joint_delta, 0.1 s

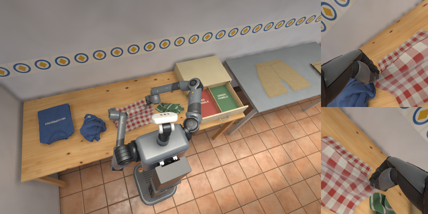R joints 90 55 -109 102 -125 44 -97, 539 -105 978, -7 -1 -100, 99 8 -8, 0, tips 16 40 123, 24 49 124, 6 51 125, -13 48 121. L joints 1 15 -18 116 0 -82 27, 520 205 978, -5 0 -100, -100 -7 5, 0, tips 16 -39 124, 24 -50 125, 6 -50 126, -13 -47 121. Torso joints 800. Base. Camera -219 205 2379, 43 -25 -87, -37 -92 8

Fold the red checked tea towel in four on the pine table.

R476463502434504476482500t506535481i498478489m500488494r500500500 L521498503441504540500500t506465481i498520489m500514493r499499500 B500500500
